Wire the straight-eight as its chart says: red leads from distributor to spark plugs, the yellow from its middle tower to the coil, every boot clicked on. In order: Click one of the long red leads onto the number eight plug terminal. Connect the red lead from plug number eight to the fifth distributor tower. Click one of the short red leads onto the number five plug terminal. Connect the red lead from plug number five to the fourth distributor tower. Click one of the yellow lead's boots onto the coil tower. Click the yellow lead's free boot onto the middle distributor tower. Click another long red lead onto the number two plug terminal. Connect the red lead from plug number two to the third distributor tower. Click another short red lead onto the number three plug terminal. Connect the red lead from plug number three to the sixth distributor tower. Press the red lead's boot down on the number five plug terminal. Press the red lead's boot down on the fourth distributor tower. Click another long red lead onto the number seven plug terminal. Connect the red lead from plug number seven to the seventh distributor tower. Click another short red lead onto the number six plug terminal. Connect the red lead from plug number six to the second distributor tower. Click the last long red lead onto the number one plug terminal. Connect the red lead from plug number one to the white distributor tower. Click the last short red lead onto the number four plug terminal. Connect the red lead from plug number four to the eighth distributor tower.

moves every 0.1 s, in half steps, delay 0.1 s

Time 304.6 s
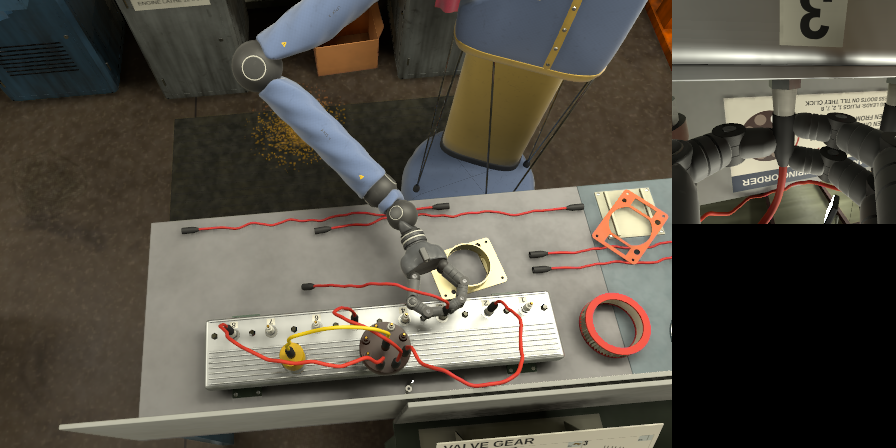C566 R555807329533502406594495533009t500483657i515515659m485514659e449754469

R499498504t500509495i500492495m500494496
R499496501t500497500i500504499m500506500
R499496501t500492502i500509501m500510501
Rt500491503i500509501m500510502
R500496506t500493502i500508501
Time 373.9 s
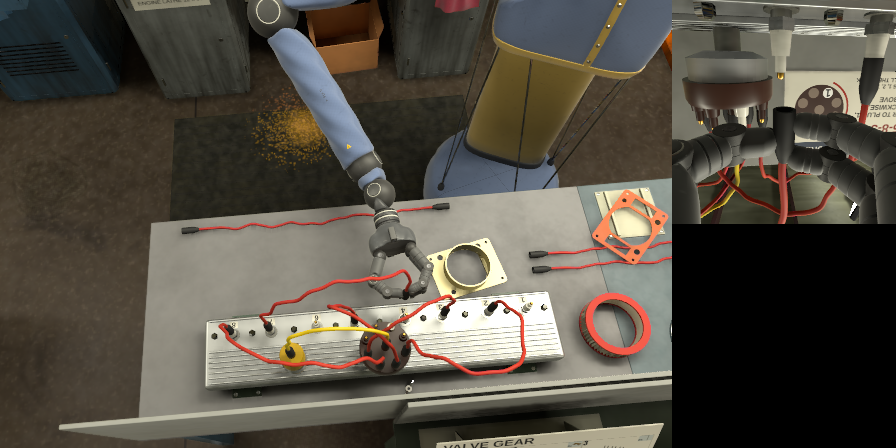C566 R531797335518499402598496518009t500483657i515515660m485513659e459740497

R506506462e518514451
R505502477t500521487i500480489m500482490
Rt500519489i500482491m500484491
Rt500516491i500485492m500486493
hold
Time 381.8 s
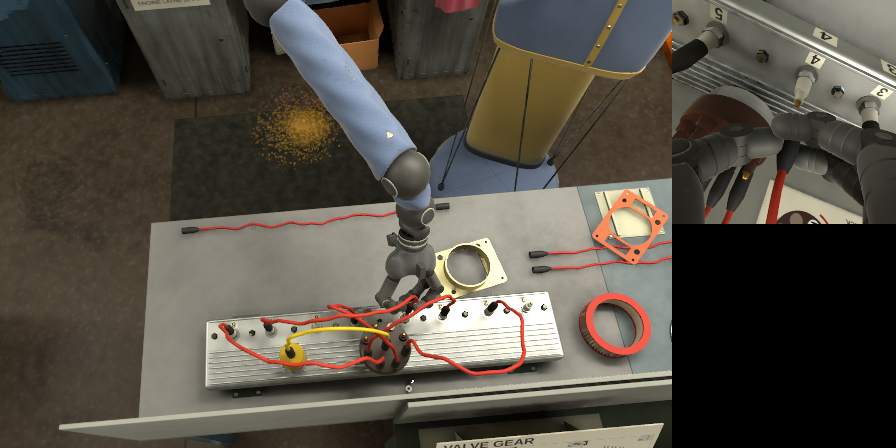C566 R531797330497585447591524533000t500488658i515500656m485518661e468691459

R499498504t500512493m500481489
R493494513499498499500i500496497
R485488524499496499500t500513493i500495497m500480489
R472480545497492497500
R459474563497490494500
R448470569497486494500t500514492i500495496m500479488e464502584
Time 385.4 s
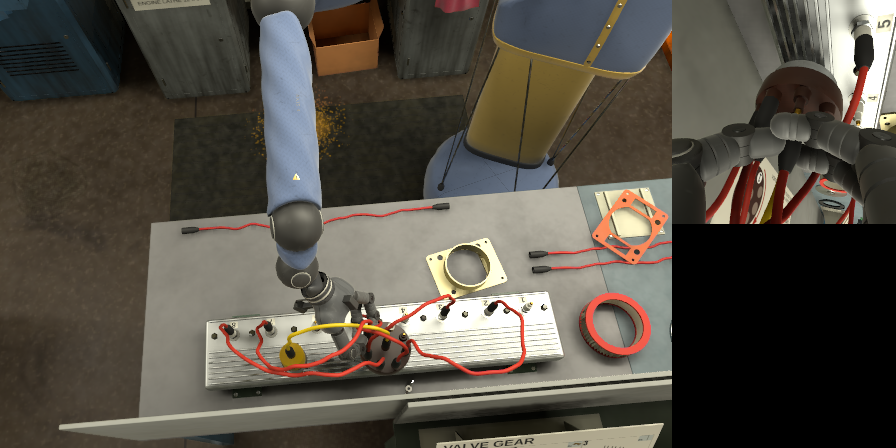C566 R507784311547583469525521594000t500490658i515499656m485519662e473688451

hold
hold
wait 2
R497502503
R496506502501500499500
R496510502503500497500
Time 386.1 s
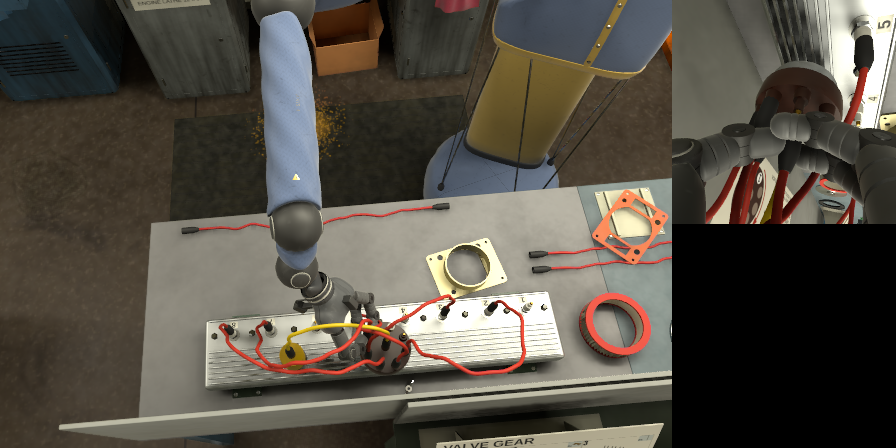C566 R507785311547583469525521594000t500490658i515499656m485519662e473688451

R497512503
R499514504
R499514504
R499514504
R499512504
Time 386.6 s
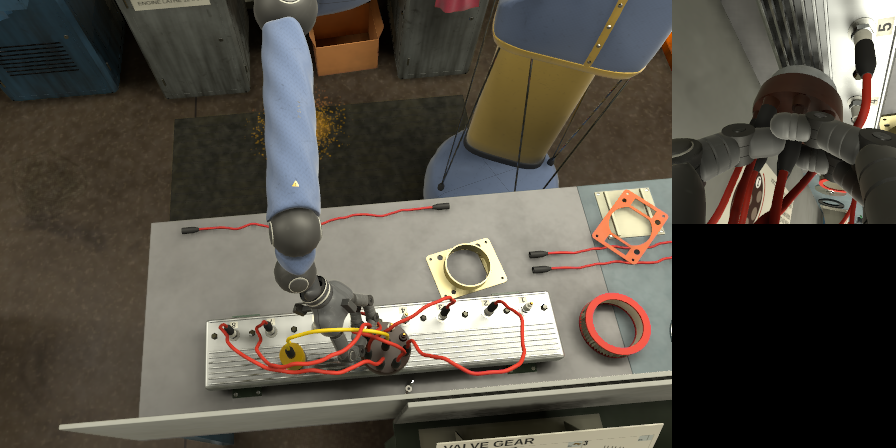C566 R507787311548583470526520595000t500490658i515499657m485519662e474690450

R499512504
R497514503
R499498504
hold
hold
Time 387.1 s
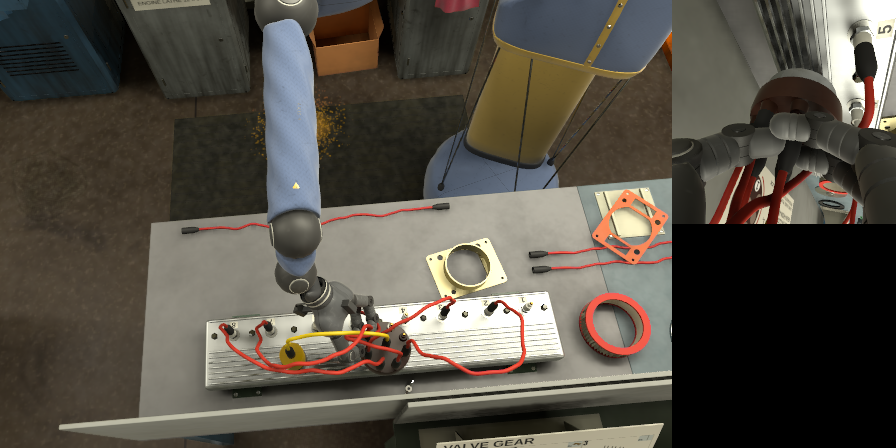C566 R507788311548583470526519595000t500490658i515498656m485519662e474690449

hold
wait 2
R497506506
R497512506
R497514506
R497516506
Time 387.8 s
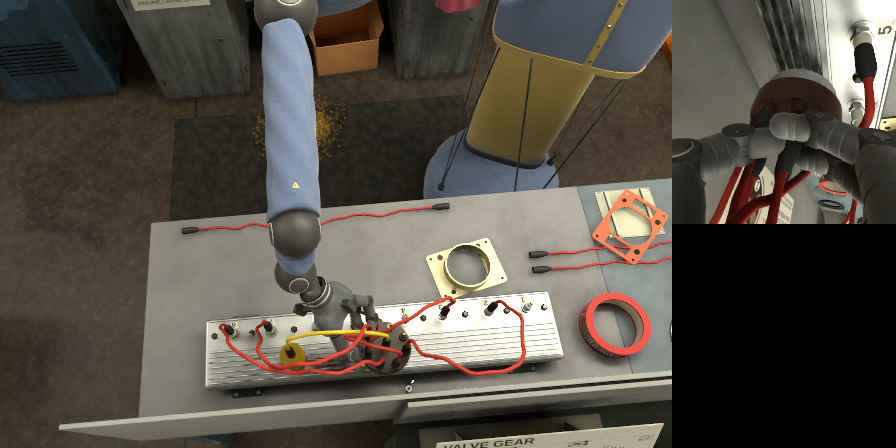C566 R507789311548583470526520595000t500490658i515498656m485519662e474691450

R497516506
hold
hold
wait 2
R497516506
R497522506
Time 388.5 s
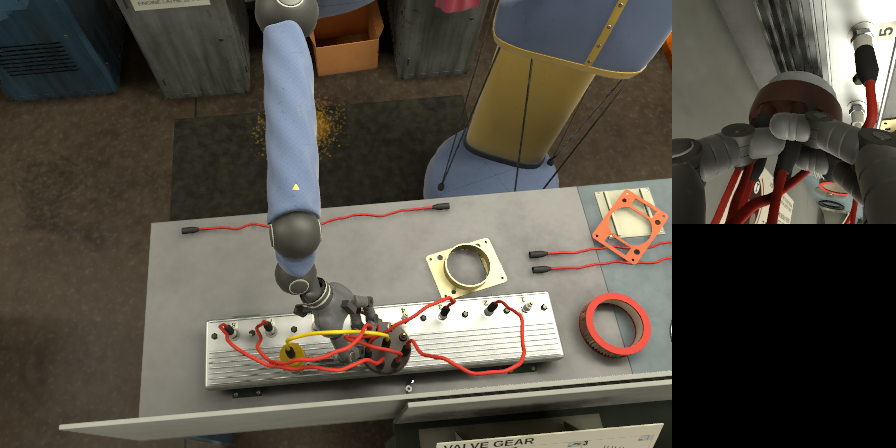C566 R507790311548582470526519595000t500490658i515498656m485519662e474691449

R499526507t500522484i500489492m500474486
R500532506
R499532504
hold
hold
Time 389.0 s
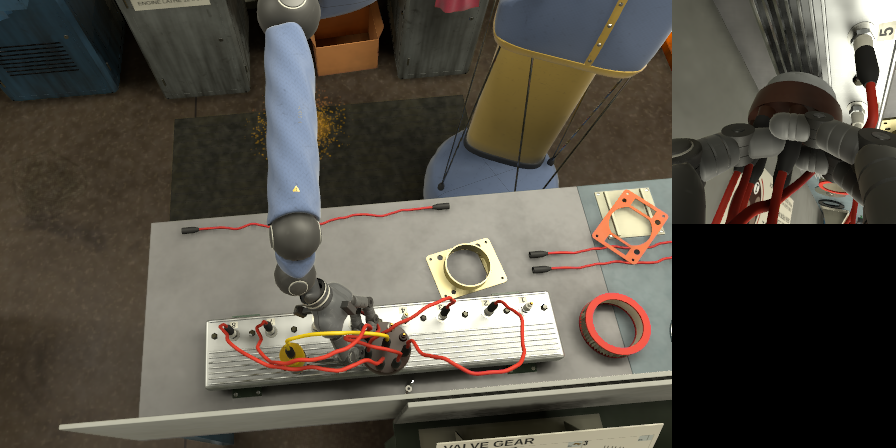C566 R507791311549582470526519595000t500489658i515498656m485518661e475692448

hold
R499532507
R499534507
hold
hold
R499520507t500519486i500492493m500476487
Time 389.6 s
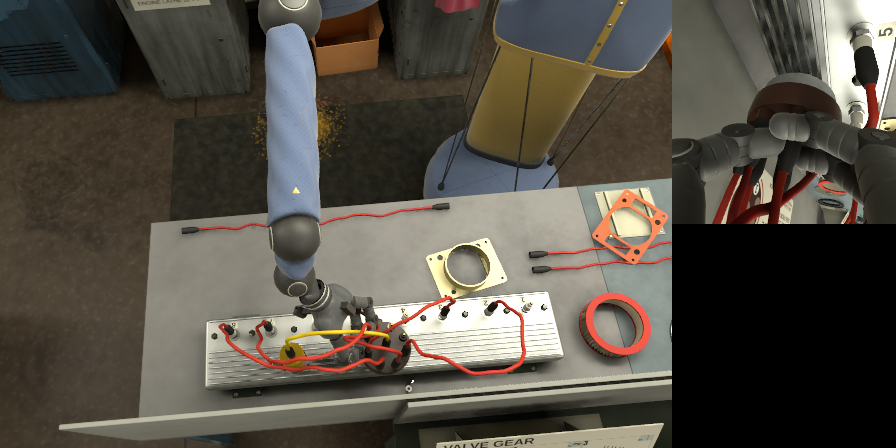C566 R507791311549582471526518595000t500489658i515498656m485518661e475693447

R499510507t500507494i500504499m500487493
R499502507t500493500i500518503m500499498
R499494507t500488501i500518503m500503499
Rt500486502i500519504m500504499
R497494506t500488502
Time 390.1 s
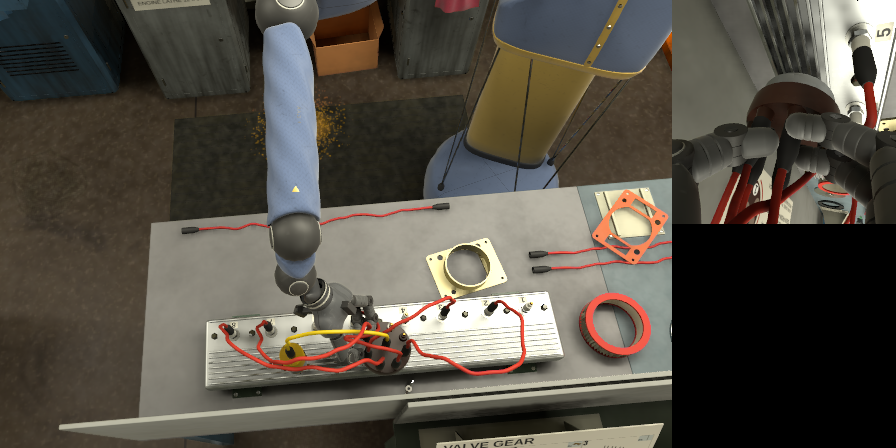C566 R507791311548583471526519595012t500482658i515513659m485520661e474692449

R499490507t500492501m500503499
R500486506i500503500
R499484507t500499500i500502500
R497484506t500503500m500502501
R497490506t500504500
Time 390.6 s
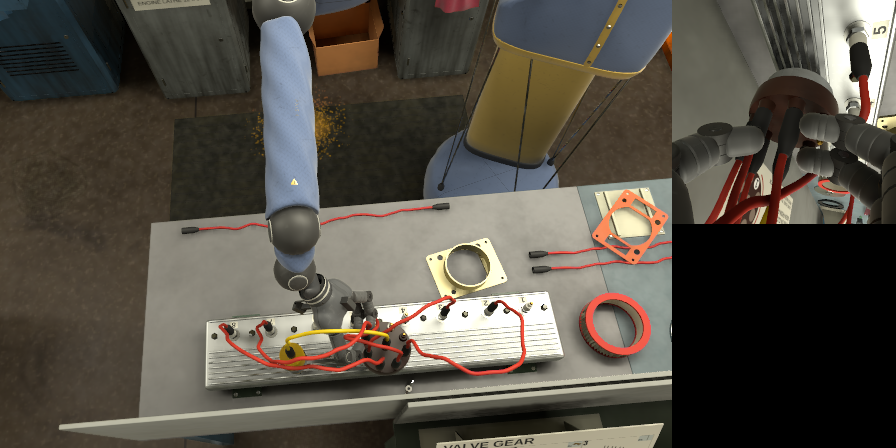C566 R506787312548583470526520595027t500472659i515522660m485522659e473690451

Rm500502501
Rt500504498i500497499m500499500
Rt500505497i500496498m500497499
Rt500508496i500493497m500494498
R499504504t500513494i500489495m500489496
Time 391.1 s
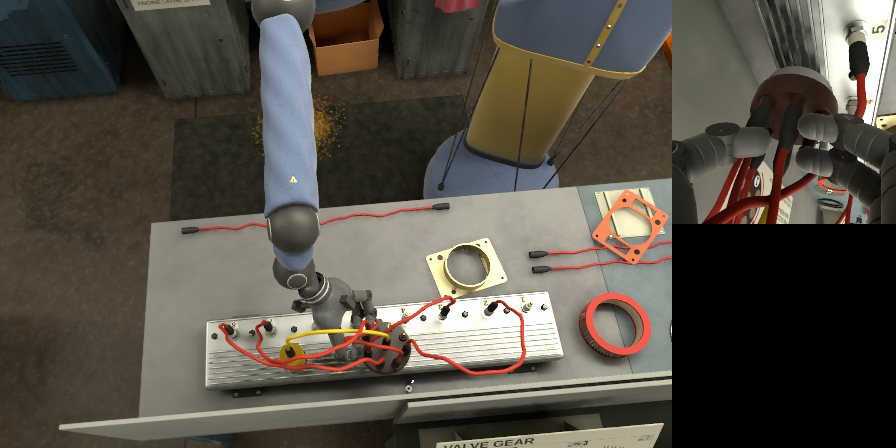C566 R506786312548583470525520595018t500479657i515519659m485520659e473689451

Rt500519489i500483492m500484492
R499502504t500499504i500499503m500499503
R499502504t500492505i500501505m500504503
Ri500502506
Ri500498502
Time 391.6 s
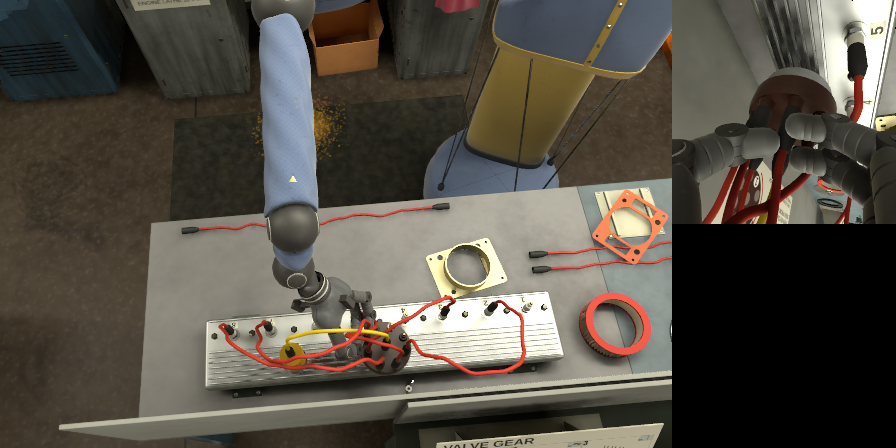C566 R506787313548583470525520595008t500483658i515511659m485516659e473690451

Ri500496500
Ri500495500
R499498504
Ri500496500
Rt500509497i500496498m500496499
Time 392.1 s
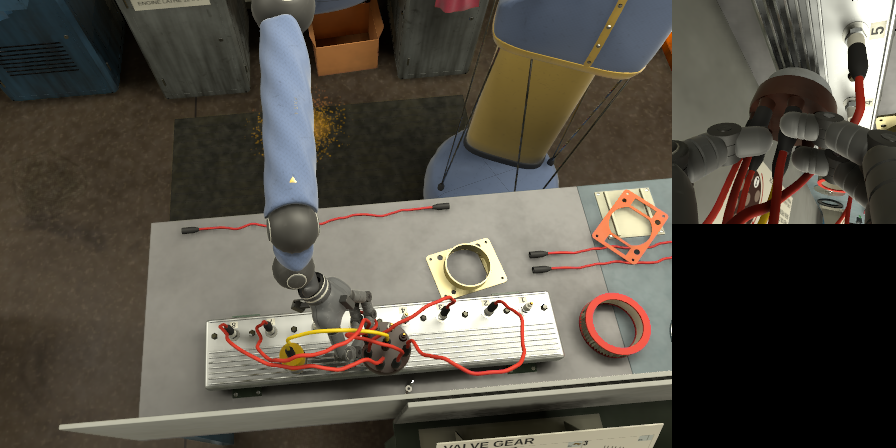C566 R506787312548583470526520595010t500479659i515506660m485518659e473690451

Rt500518491i500490493m500488495
Rt500506500i500499501m500496501
R500500503t500499503m500502502
Rt500506497i500497499m500493497
Rt500516490i500487492m500486493
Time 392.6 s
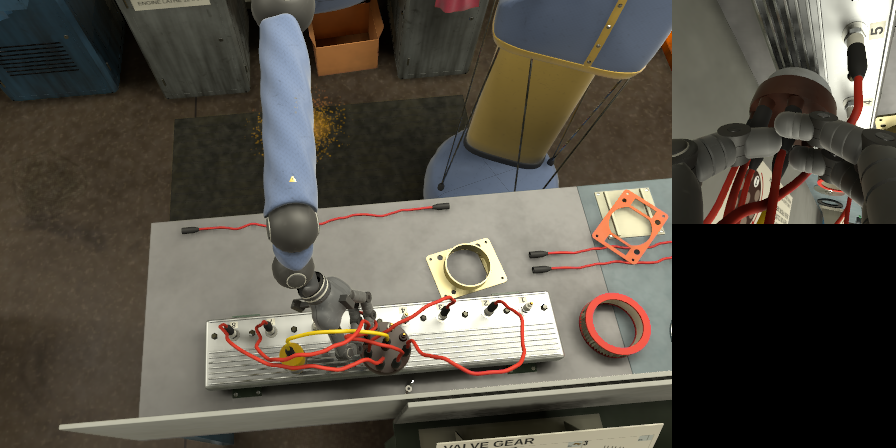C566 R506787313548583470526520595000t500486658i515502660m485515660e473690451

Rt500520486i500484489m500482490
Rt500522484i500485489m500480489
R502504504i500487491
R502506504t500522484
Rm500479488
